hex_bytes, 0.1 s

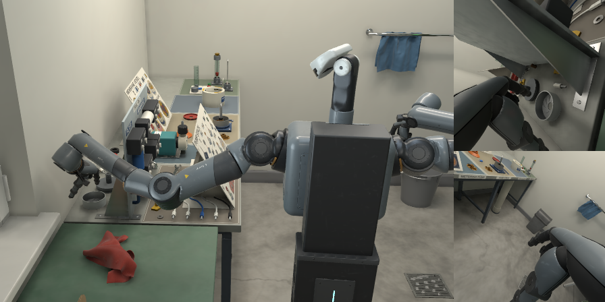R 640 731 1680, 0 100 -1, -14 1 99, 71, tips 17 -13 122, 29 105 123, 6 44 75, -13 40 67. L -486 838 1542, -34 90 27, -50 7 -87, 66, tips 17 10 123, 29 -102 125, 6 -44 75, -13 -41 66. Base. Camera 949, 1 41 91, 100 -1 0

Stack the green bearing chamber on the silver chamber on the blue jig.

80080080080080080043580080080080080080080080080080080080080280480C8008008004F4800800800800800800800800800800800800800800800
